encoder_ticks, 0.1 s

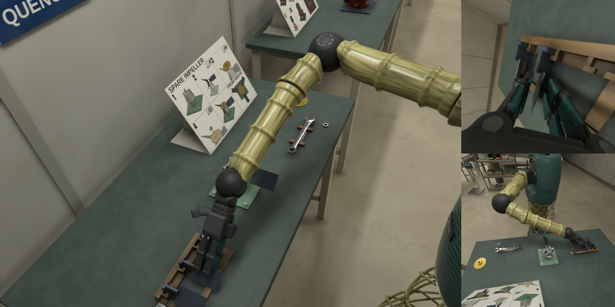R joints 93 28 64 100 113 19 59, 736 134 52, 10 74 -67, -7 -66 -74, 29. Torso joints 690. Camera 427 544 949, 31 -65 -69, -93 -35 -8
3108,2370,2775,3191,3333,2269,2716,29,690

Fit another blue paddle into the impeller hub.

3108,2355,2765,3185,3321,2254,2727,0,690
